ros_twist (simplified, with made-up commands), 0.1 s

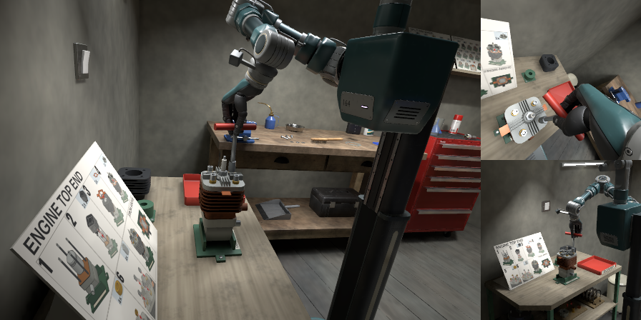R 408 -45 1117, -7 8 -99, 52 -85 -10, 2, tips 17 38 124, 18 55 126, 3 54 125, -12 48 121, -27 50 109. Base. Camera 573 645 1265, -26 -92 -30, -97 23 12

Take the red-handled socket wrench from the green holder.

twist: {linear: {x: 0.000, y: 0.000, z: 0.000}, angular: {x: 0.00, y: 0.00, z: 0.00}}
gripper: {position: 0.003}
thumb: {thumb_x: 0.000, thumb_y: 0.000, thumb_z: 0.000}
index: {index_x: 0.003, index_y: 0.013, index_z: -0.001}
middle: {middle_x: 0.003, middle_y: 0.010, middle_z: -0.002}
ring: {ring_x: 0.000, ring_y: 0.010, ring_z: 0.010}
little: {little_x: -0.001, little_y: 0.021, little_z: 0.003}
cmd_vel: {linear: {x: 0.000, y: 0.000}, angular: {z: 0.00}}
